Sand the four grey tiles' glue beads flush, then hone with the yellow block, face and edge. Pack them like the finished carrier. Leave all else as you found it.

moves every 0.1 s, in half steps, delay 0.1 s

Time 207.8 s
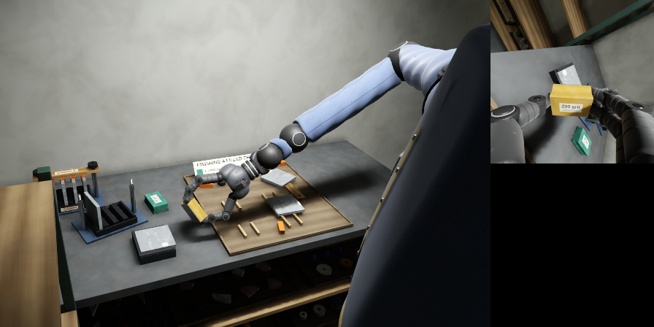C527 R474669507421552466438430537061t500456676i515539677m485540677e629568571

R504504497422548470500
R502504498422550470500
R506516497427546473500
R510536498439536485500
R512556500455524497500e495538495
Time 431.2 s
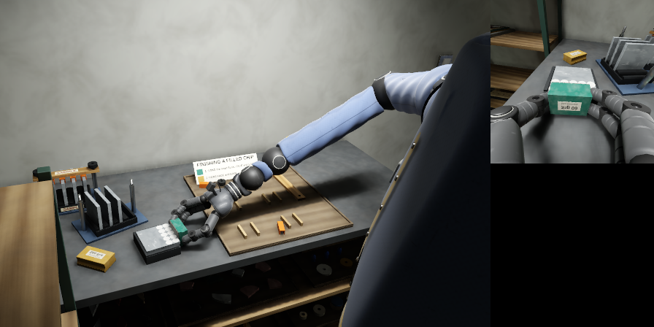C527 R463687502423547456450499587061t500453676i515537677m485537678e620590568

R504498485
R480496527
R492496503e490496502
R518498461
R504496485
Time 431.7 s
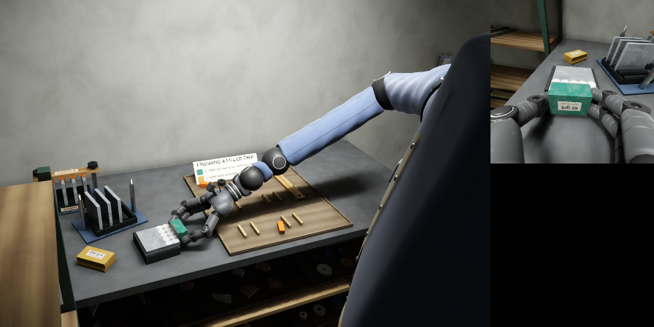C527 R464687501423547457450499587061t500453676i515537677m485537678e620590568

R480496529
R493496505
R518500461
R504498485
R480494529
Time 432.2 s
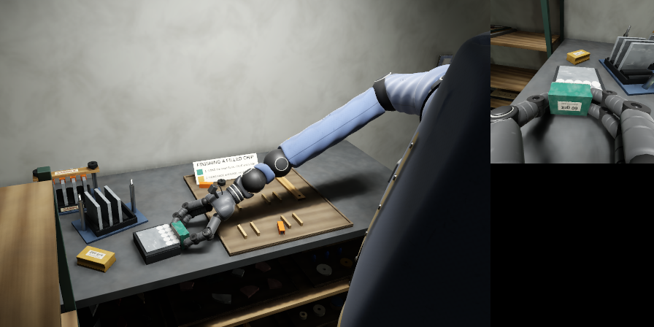C527 R463687502423547457450498587061t500453676i515537677m485537678e620591568

R493496505e492496501
R518498461
R504496485
R480496527
R493496505
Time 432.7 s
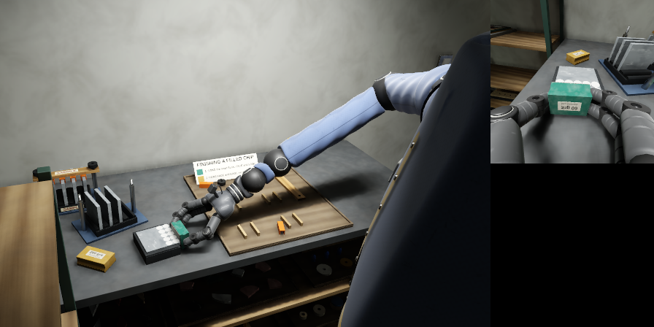C527 R462687505423547457450498587061t500453676i515537677m485537678e619590568

R520498458
R515498467
R494496503e492498501
R486496514e488492504
Re494498501
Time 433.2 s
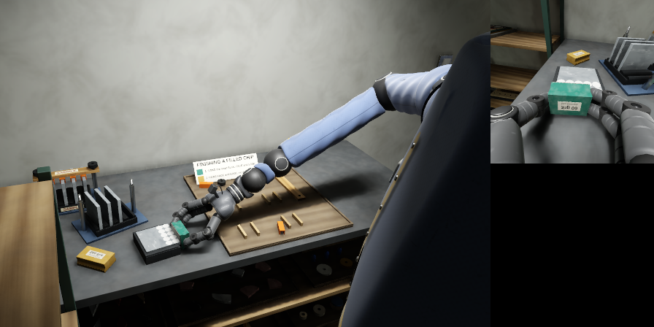C527 R463687502423547456450499587062t500453676i515537677m485537678e620590568

hold
hold
R526494512
R555492528
R566490532
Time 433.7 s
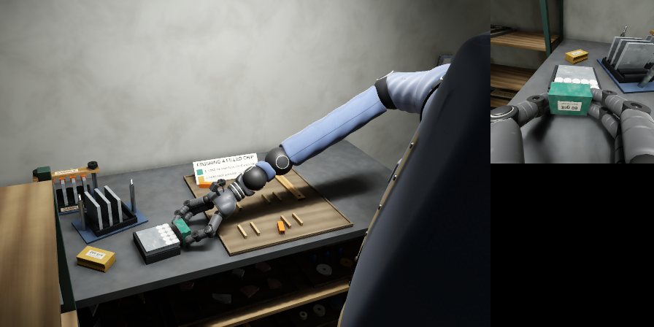C527 R469687506423547457450499587061t500453676i515537677m485537678e626588568

R557490528
R537494516
R517496507
R506496501
hold
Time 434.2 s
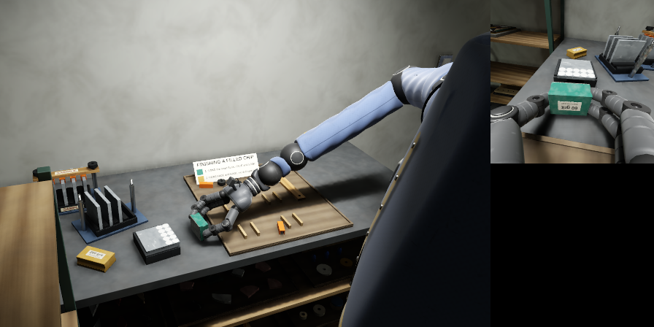C527 R477686510423547456450499587061t500453676i515537677m485537678e634584568

hold
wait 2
R493478509508500497500
R480462525517498493500
R456468553536494484500
R435486577553492478500
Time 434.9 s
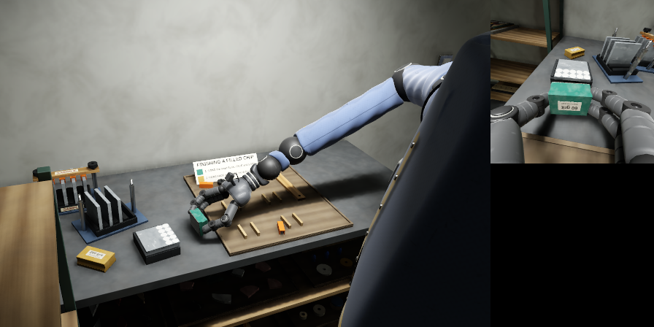C527 R475681515425553460449492586061t500453676i515537677m485537678e631580569

R425494593560488472500
R422496595562484468500e369468514
R422494595561482464500e348460510
R423494593559482460500e334458500
R428494586552482459500e328458488
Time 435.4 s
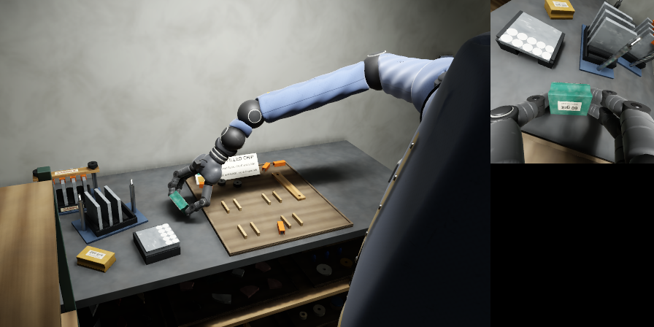C527 R453682544450586492429465562061t500453676i515537677m485537678e597572571

R433496579546482460500e328460476
R437496577544480461500e328466464
R440496572541480461500e333470453
R443498566535482462500e339472444
R445498563533484463500e340478432
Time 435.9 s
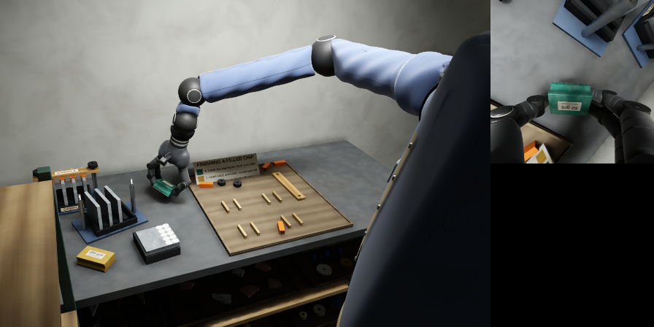C527 R438683564478596517411473537061t500453676i515537677m485537678e555562562

R450500558529486465500e349492424
R454502554525486466500e355502415
R459506549523486466500e362514406
R469514535518490475500e390526418
R481524521512494486500
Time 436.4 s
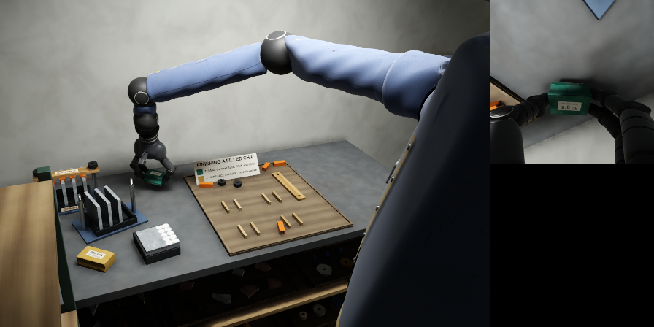C527 R426684580504593536402496520061t500453676i515537677m485537678e521562542

R494534511507496493500
R499534504
R500522498
hold
hold
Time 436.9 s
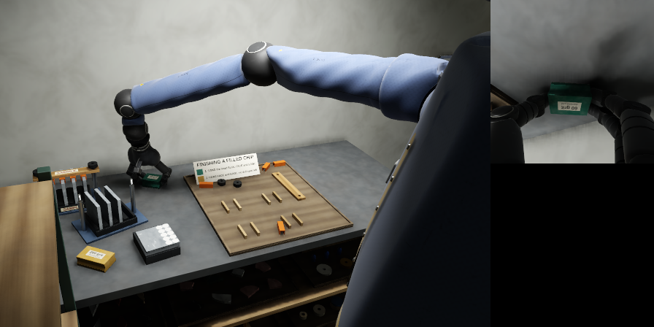C527 R424691583507592540402500518061t500453676i515537677m485537678e517567538

Rt500512498i500491498m500492498
Rt500501500i500499500m500499500
Rt500499500i500501500m500501500
Rt500498500i500503500m500503500
Rt500498500i500505501m500504500
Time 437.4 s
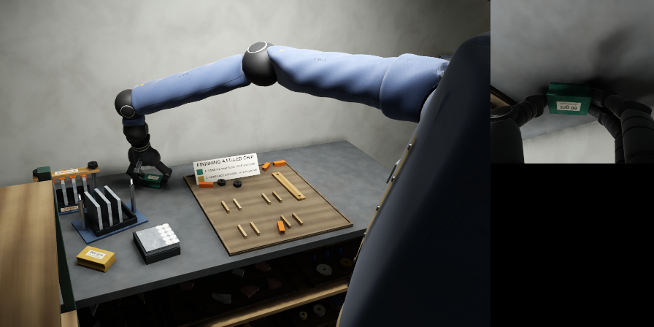C527 R424691583507592540402499518067t500449676i515537677m485539678e517567538

R501502496t500495500i500512501m500511500
Rt500486500i500524501m500519500
Rt500480500i500533500m500521500
Rt500488500i500533499
Rt500498500i500526498m500508500
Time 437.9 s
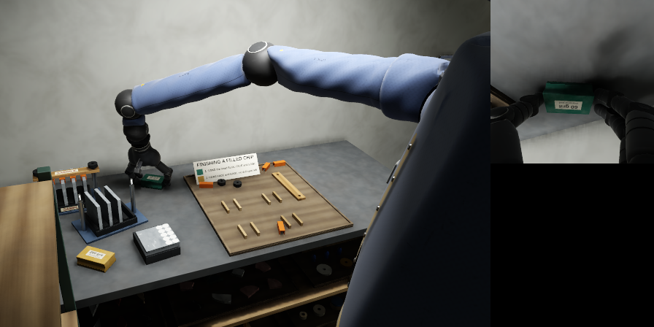C527 R424691583506592540402499517109t500430676i515565677m485560678e517567538

Rt500504500i500516498
Ri500507500
Ri500500501
Ri500495502
Ri500491502
Ri500488502
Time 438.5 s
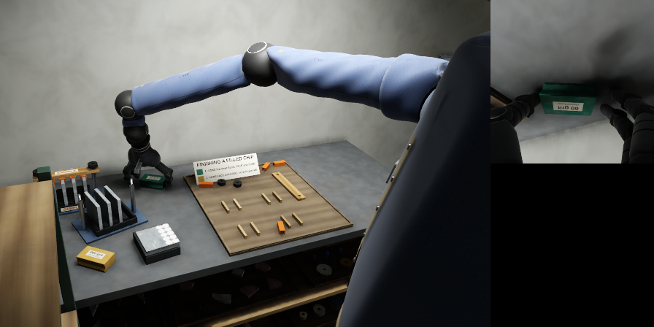C527 R424692582506592540402499517114t500434676i515578676m485563678e517567538

Ri500486502
Ri500486502
Ri500487502
Ri500487501
Ri500488501
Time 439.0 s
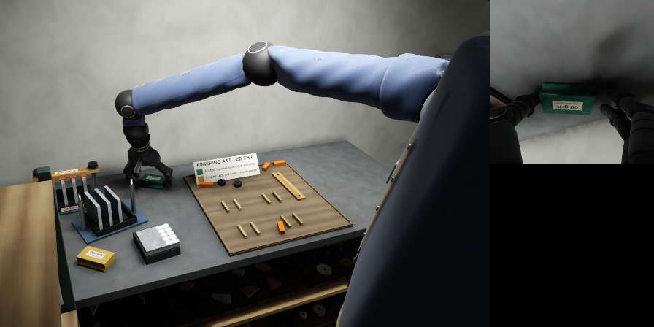C527 R423691583506592540402499517108t500434676i515567678m485563678e517567538

Ri500489501
R503490493
R502466488
R499444482i500499500
R499434480i500505499
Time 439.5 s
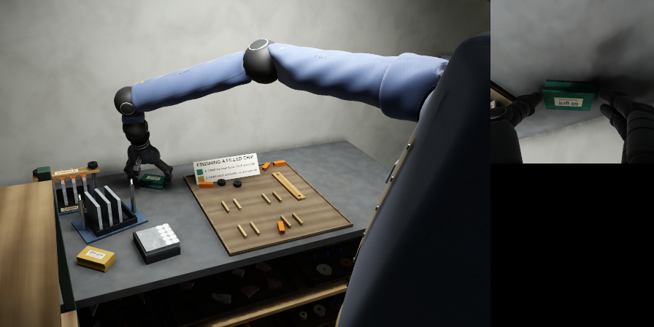C527 R423684580506592540402499517103t500434676i515557679m485563678e518563539

R500446484i500506499
R501472492
R501492496i500503500
hold
hold
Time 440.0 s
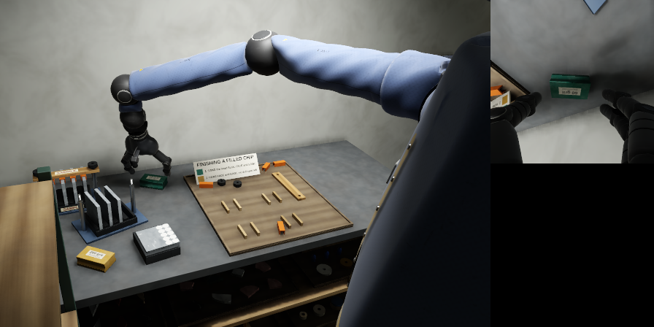C527 R423679579507592540402500517106t500434676i515563678m485563678e519560540

R502466498495484495500t500504501i500498500m500498500e498478498
R501434496488462488500t500507501i500495500m500496500
R500402490479440483500t500504500i500498500m500498500
R500396474475422480500t500499500
R491408441473412480500m500501500e506422497
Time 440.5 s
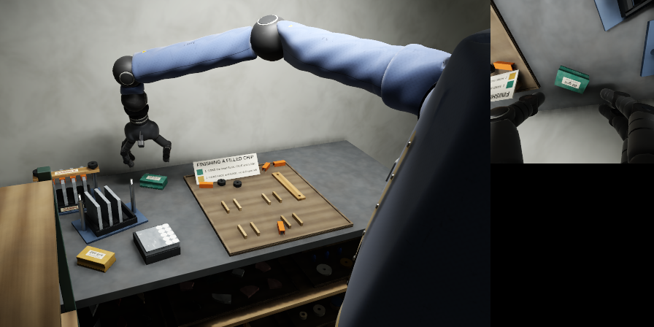C527 R423661576503596529404511475099t500439677i515560678m485561678e524546544

R487440407475410482500t500498500i500501500e492430485
R482466383476414488500e490454485
R483486375478420491500
R484498373479422495500
R484500371479422497500
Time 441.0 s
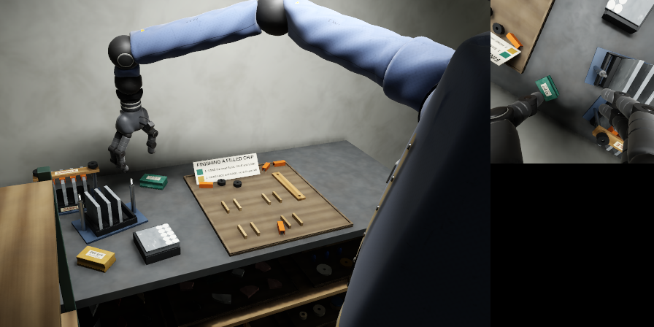C527 R419654547499600510453508412101t500437677i515561678m485561678e524532542

R484498371480422501500
R482496369480422503500
R484496369481422507500
R482498369481422511500
R482500371484422515500
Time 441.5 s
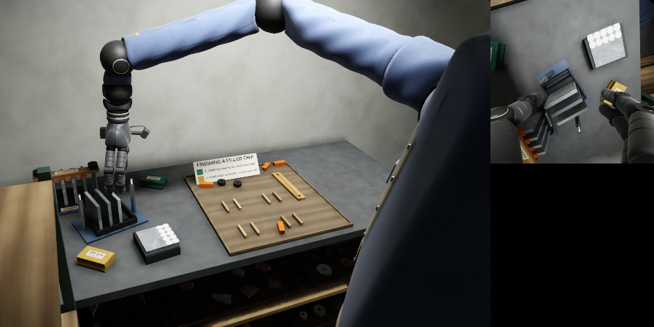C527 R414654509495599488532491406101t500437677i515561678m485561678e521531539

R482502373484422517500
R483518381483416521500e482518489
R486544395482408527500e485528492
R491580433483412531500e492550503
R497602468485424531500
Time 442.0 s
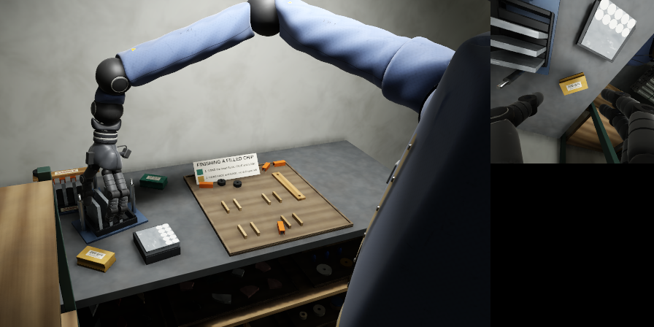C527 R410663484491595470588493453101t500437677i515561678m485561678e517535536

R498592486491454520500
R498564486
R498534484
R500514490
R499502496
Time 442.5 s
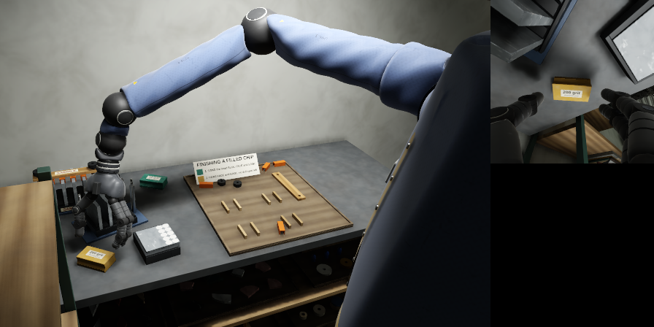C527 R410679481490593464596499472101t500437677i515561678m485561678e515545536

hold
hold
R502500498
hold
hold
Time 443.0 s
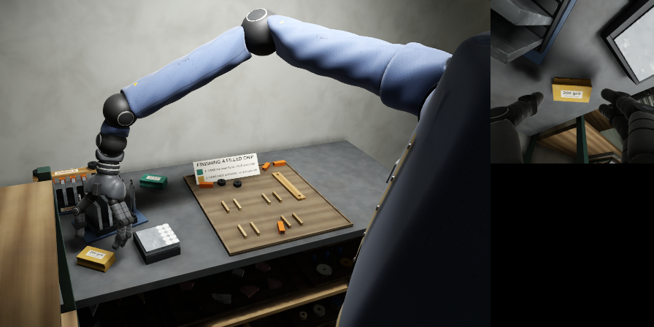C527 R410679481490593464596500471101t500437677i515561678m485561678e515545536

R499514492
R496532486
R495542483500502500500
R496538485
R498534486
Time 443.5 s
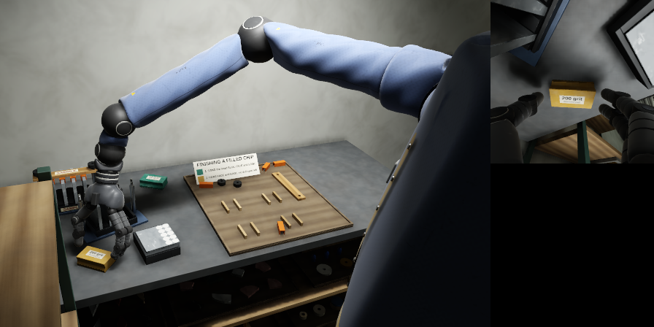C527 R409687478490593464596499471101t500437677i515561678m485561678e512552534

R498526486
R498514490
hold
hold
Rt500505500i500495500m500496500
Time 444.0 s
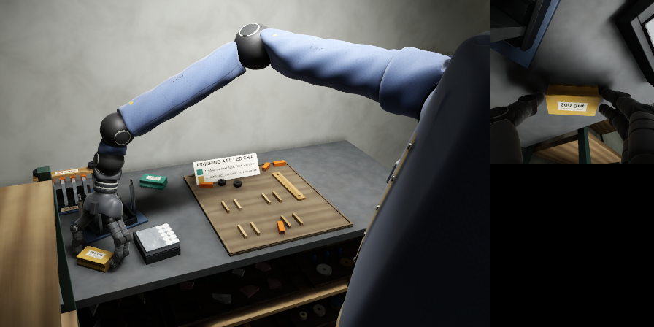C527 R408691477490593464596499471100t500438677i515561678m485561678e511554533

Rt500506500m500495500
Ri500494500m500495500
Ri500494500m500495500
Ri500494501m500495500
Rt500501500i500494501m500495500
Rt500502500i500494501m500495500
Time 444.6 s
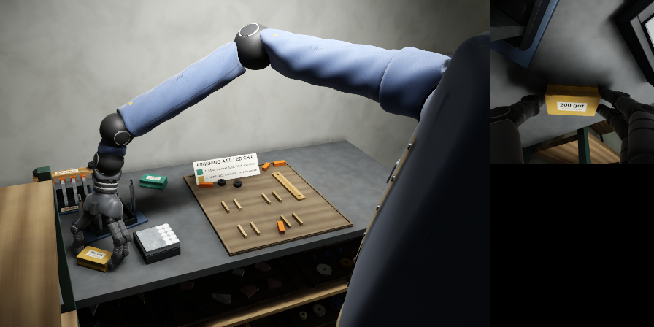C527 R408691477490593464596499471091t500443677i515559678m485554678e511554532

Rt500503500m500495500
R502500498t500499500m500499500
Rt500498500
Ri500495500m500501500
Rt500501500i500499500m500499500
Rt500511500i500492500m500492500
Rt500521498i500485499m500484498
Rt500528496i500478498m500478497
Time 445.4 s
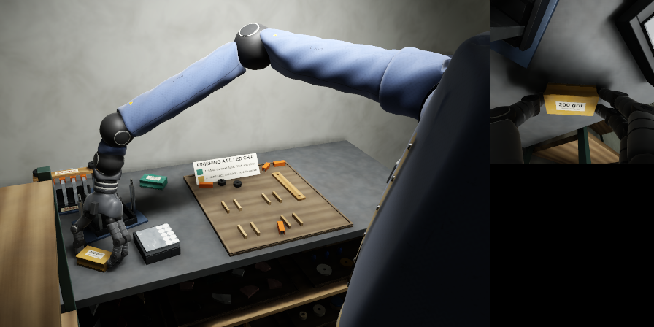C527 R408691477490593464596499470083t500446677i515553678m485551678e511554533

Ri500482499m500477497
Rt500527495i500480498m500472496
Rt500526495i500479498m500472495
Rt500526495i500480498m500472495
R502496498
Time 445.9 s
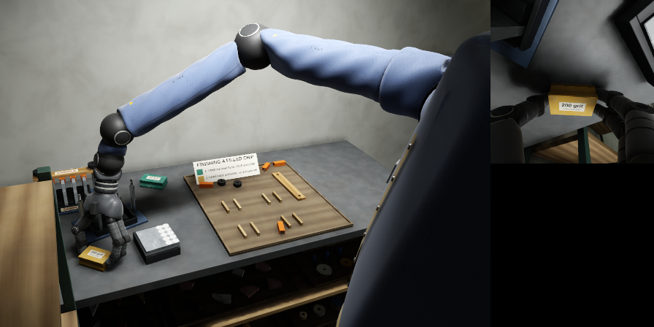C527 R408691477490593464596499470069t500453676i515546677m485545678e511554533

R506472499500502502500e507484509
R515446504500506502500e521466521
R550442521502520500500
R587452537504538497500
R609462548502548498500
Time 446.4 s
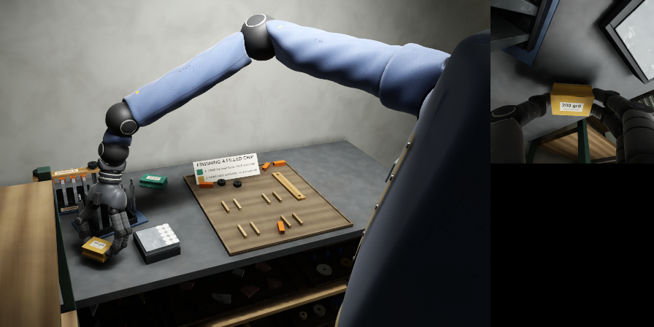C527 R416682481486593467592500460062t500456676i515541677m485541678e524547544

R611460551500550500500e624490580
R615464551500550500500e629492573
R613464547498550500500e634494566
R598466541498544500500e615494551
R578476532498534500500e593498536
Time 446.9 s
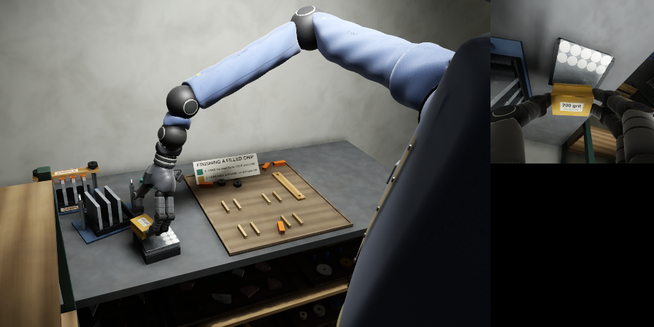C527 R445672495471593477563501422062t500456676i515541677m485541678e559544563

R550484521498522500500
R528494510498512498500
R509492503
R502496500
R502498498
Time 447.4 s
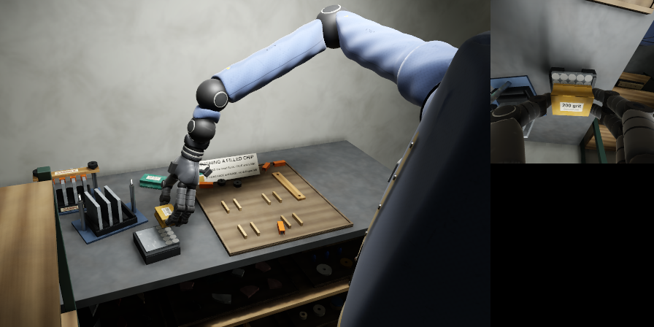C527 R455669500468593481551500414062t500457676i515541677m485541678e568544566

hold
R502496498500502500500
hold
hold
R504512497
